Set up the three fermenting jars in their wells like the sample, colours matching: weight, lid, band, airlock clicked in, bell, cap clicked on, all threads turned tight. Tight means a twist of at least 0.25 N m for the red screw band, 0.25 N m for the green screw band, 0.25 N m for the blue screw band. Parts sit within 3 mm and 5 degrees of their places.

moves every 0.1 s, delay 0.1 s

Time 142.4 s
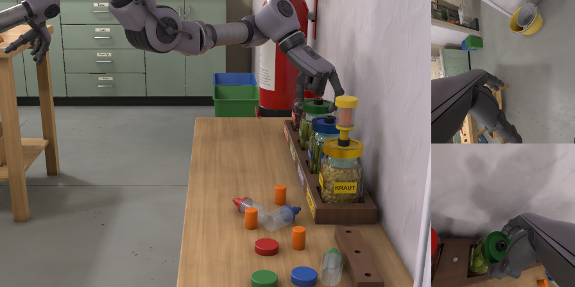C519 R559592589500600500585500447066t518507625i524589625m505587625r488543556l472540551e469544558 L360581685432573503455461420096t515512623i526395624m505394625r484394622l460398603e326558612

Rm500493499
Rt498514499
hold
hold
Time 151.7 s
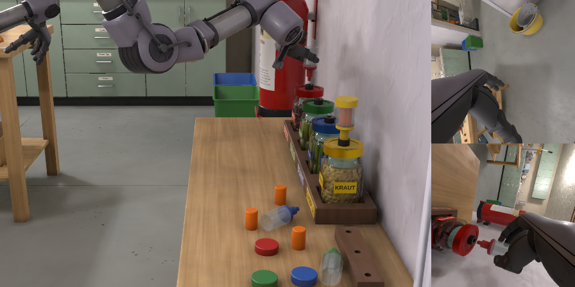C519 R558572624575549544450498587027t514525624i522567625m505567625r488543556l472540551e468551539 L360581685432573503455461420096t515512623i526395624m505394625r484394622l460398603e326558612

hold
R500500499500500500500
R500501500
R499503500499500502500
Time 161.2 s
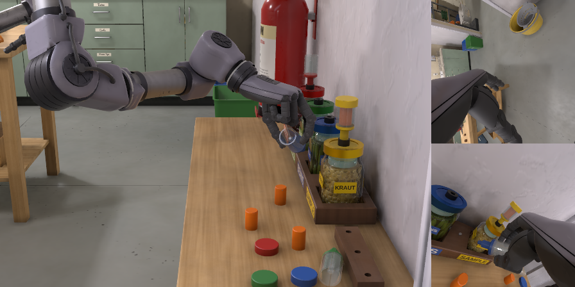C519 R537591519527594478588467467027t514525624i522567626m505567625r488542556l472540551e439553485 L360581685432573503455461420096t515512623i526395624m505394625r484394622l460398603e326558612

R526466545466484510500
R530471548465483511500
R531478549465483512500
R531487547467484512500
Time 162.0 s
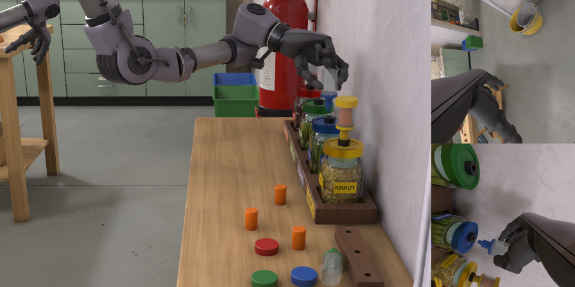C519 R559572553529550418595497531027t515525624i522567626m505567625r488543556l472541551e457556538 L360581685432573503455461420096t515512623i526395624m505394625r484394622l460398603e326558612

R501502501498498501500
hold
hold
hold
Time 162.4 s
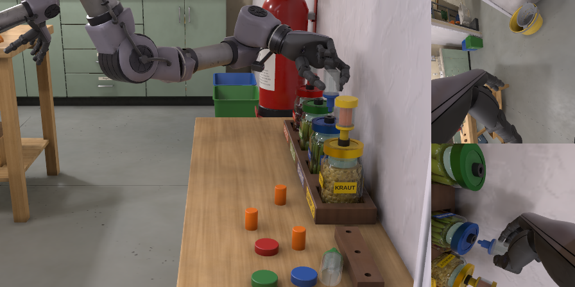C519 R559572554530547417594500534027t515525624i522567626m505567625r488543556l472541551e458556539 L360581685432573503455461420096t515512623i526395624m505394625r484394622l460398603e326558612

hold
R500503500501500501500
R500507500502500501500
R500509500502500501500
R500509500
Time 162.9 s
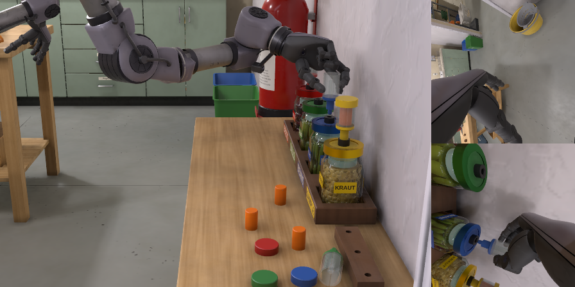C519 R559574554530549418594501534027t515525624i522567626m505567625r488543556l472541551e458556539 L360581685432573503455461420096t515512623i526395624m505394625r484394622l460398603e326558612

R500508500
R500508500
R500506500
hold
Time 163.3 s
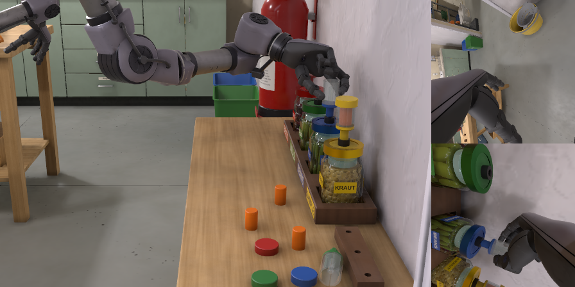C519 R559578554530549418594501534027t515525624i522567626m505567625r488543556l472541551e458556539 L360581685432573503455461420096t515512623i526395624m505394625r484394622l460398603e326558612

hold
R499503500t505537485i498479492m500482492
R498506499500500501500t507548475i498473489m500475488
R497509499t507550473i498472488m500475487
R496511499500500502500t508551472i498470488m500473487
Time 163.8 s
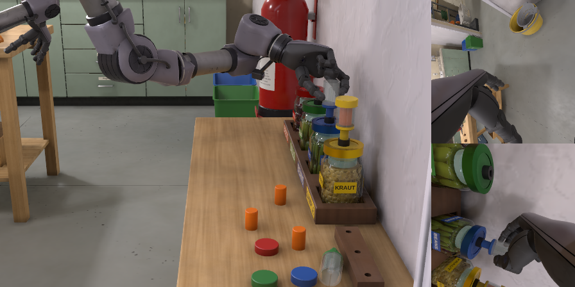C519 R560578554530549418594501534026t514525624i522567626m505566625r488543556l472541551e458556539 L361581685432574503455461420096t515512623i526395624m505394625r484394622l460398603e326558612

R495513499
R494515498501501503500
hold
hold
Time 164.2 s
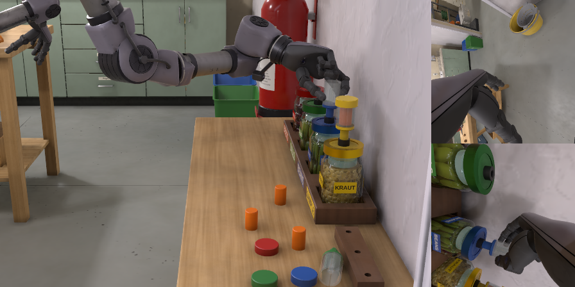C519 R560579554530549418594500534026t511526624i522566626m505567625r488543556l472541551e458556539 L361582685432574503455461420096t515512623i526395624m505394625r484394622l460398603e326558612

R494509498500500502500
R496504498
R497500498499500501500
R499498499
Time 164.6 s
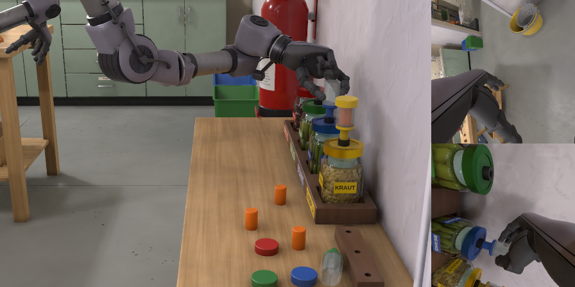C519 R560579554529550418594500534026t512526624i522566626m505567625r488543556l472541551e458556539 L361582685432574503455461420096t515512623i526395624m505394625r484394622l460398603e326558612

R500497499
R500497499t508551471m500473486
hold
R499499500
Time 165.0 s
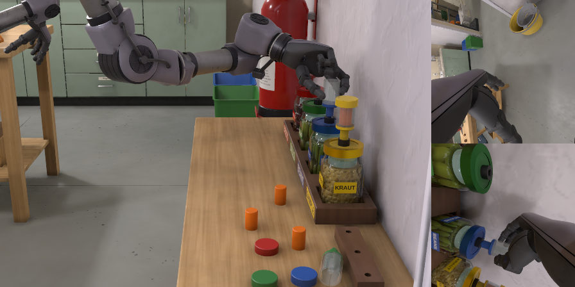C519 R560578554529549418594500534026t513525624i522566626m505566625r488543556l472541551e458556539 L360581685432574503455461420096t515512623i526395624m505394625r484394622l460398603e326558612

hold
hold
R500495500
R500490500500499500500t507551472
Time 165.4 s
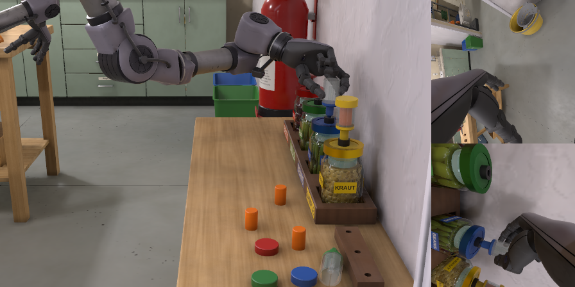C519 R560577554529549418594500534026t513526624i522566626m505566625r488543556l472541551e458556539 L360581685432573503455461420096t515512623i526395624m505394625r484394622l460398603e326558612

R500489499
R500493499
R500496500
hold
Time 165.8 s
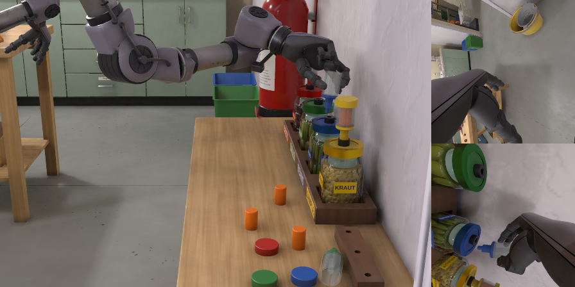C519 R559574554530549418594500535025t506526623i522564625m505567626r488543556l472541551e458556538 L360581685432573503455461420096t515512623i526395624m505394625r484394622l460398603e326558612

Rt516551472i498474488
hold
R500500500500500499500
R500500501504500494500
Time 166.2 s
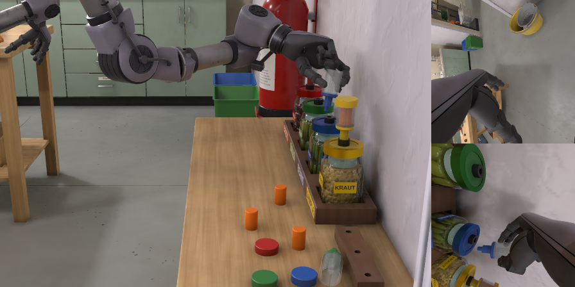C519 R559573554530549418594500535025t506526623i522564625m505567626r488543556l472541551e458556539 L360581685432573503455461420096t515512623i526395624m505394625r484394622l460398603e326558612

R499500501509500488500t517551472m500472485
R499500500510500486500
R499501500508500489500
R500501500504500493500
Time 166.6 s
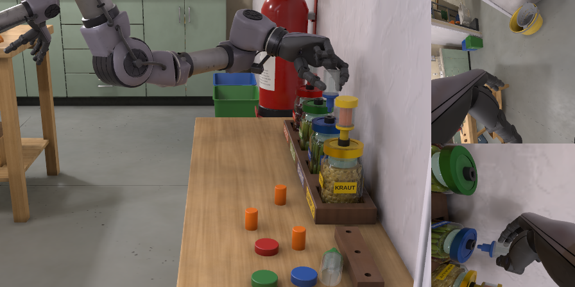C519 R559573554537552423593485534025t510525624i522565625m505566625r488543556l472541551e455557536 L360581684432573503455461420096t515512623i526395624m505394625r484394622l460398603e326558612

R500500500
hold
hold
R501499500499500506500
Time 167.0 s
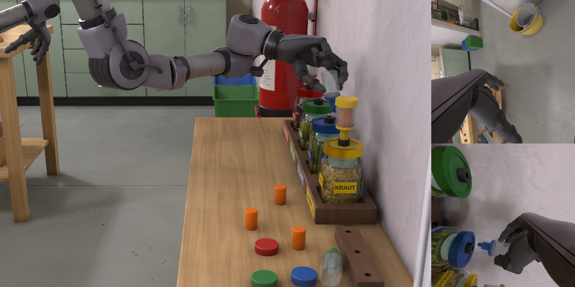C519 R560573555540553425592478533026t513525624i522565625m505566625r488543556l472541551e454558534 L360581685432573503455461420096t515512623i526395624m505394625r484394622l460398603e326558612

R502499501499500512500
R502498501499500512500
R501499501499500509500
R500500500499500505500t509552471i498472488m500474487
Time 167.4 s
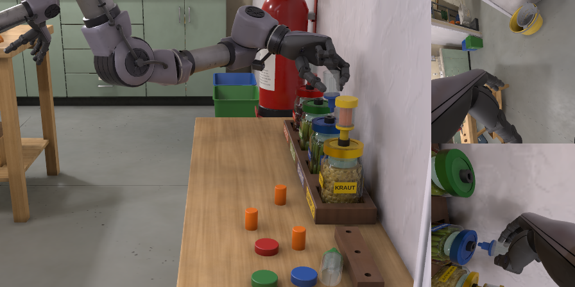C519 R560573555533556424594489533026t513525624i522565625m505566625r488543556l472541551e457557536 L360581685432574503455461420096t515512623i526395624m505394625r484394622l460398603e326558612

hold
hold
hold
hold
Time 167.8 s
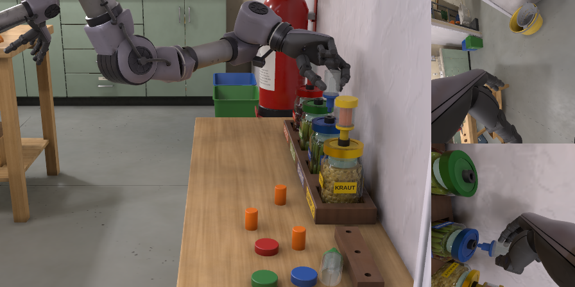C519 R560573555531557424594494533025t510525624i522565625m505566625r488543556l472541551e458556537 L360581685432573503455461420096t515512623i526395624m505394625r484394622l460398603e326558612

R499503499
R499506497499500500500
R499508497
R500508499
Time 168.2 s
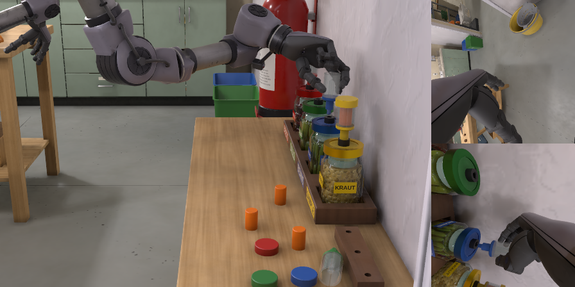C519 R560575554531556423594494533025t510525624i522565625m505566625r488543556l472541551e457556537 L360581685432573503455461420096t515512623i526395624m505394625r484394622l460398603e326558612

R500509500
R500508501
R499507500
hold
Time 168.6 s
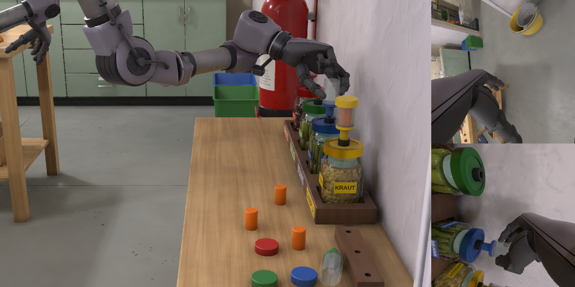C519 R560578554531556423594494533025t511525624i522565625m505566625r488543556l472541551e457557536 L360581685432573503455461420096t515512623i526395624m505394625r484394622l460398603e326558612

hold
hold
Rt506529490i499485495m500485494
Rt499500500i500499500m500499500
Rt500499500i500501500m500501500
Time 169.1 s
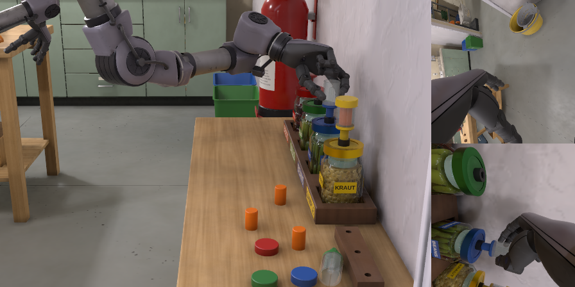C519 R560578554531556423594494533026t511525624i522565626m505566625r488543556l472541551e457557536 L360581685432574503455461420096t515512623i526395624m505394625r484394622l460398603e326558612

hold
Ri500501500m500501500
Rt500500499
R500499500504500503500t500496499i500504499m500504499
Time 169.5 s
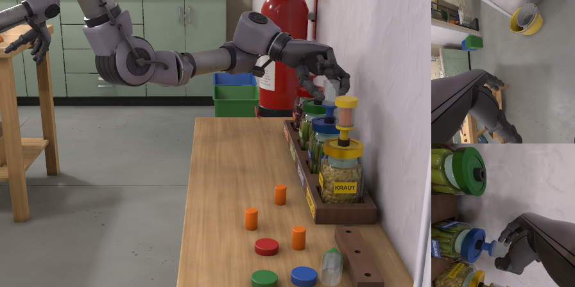C519 R560578554531556423594494533031t511522624i522568626m505568626r488543556l472541551e457557536 L360581685432573503455461420096t515512623i526395624m505394625r484394622l460398603e326558612

R500497499509500505500t502494499i501508499m500508499r500498504l500499504
R501496498511500506500t503496500i501508499r500498506l501497505
R501497498511499507500t503500501i500503500m500503500r500498507l501498506
R501496499511499507500t502502501i500499500m500498500r500499506l500498505
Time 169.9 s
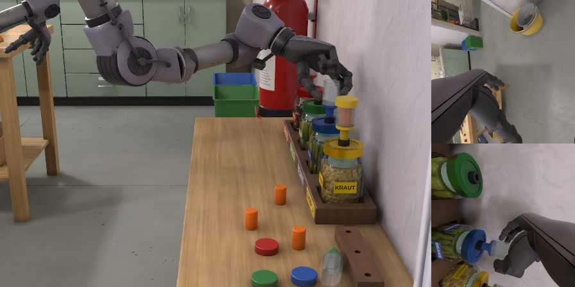C519 R560578554527565429594496533042t512518623i523575625m505575625r488541560l473539554e458556535 L360581685432574503455461420096t515512623i526395624m505394625r484394622l460398603e326558612

R501496499510500506500
R500498500507500504500l500500502
Rt501501500l500500501
hold
